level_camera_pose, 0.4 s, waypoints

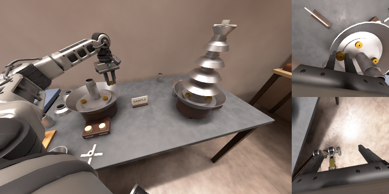R 445 212 49, 0 100 0, 85 0 -52, 110. L -198 276 493, 0 100 -1, -73 0 -68, 26. Base. Head 31 38. Camera 466, 0 61 79, 100 0 0
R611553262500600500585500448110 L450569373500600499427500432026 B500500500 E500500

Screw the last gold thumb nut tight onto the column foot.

L431568380500600501433501426016
